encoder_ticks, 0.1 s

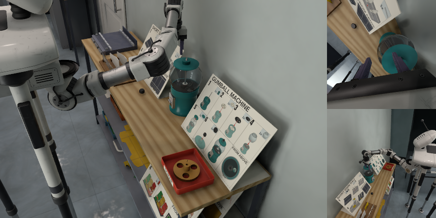R joints 27 109 -79 80 -74 105 -15, 774 151 304, 0 -1 -100, 95 -31 1, 60. Torso joints 680. Camera 197 -964 909, 34 72 -60, 91 -42 0
2350,3284,1154,2960,1211,3237,1882,60,680

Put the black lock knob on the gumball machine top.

2320,3267,1151,3015,1206,3218,1853,50,680
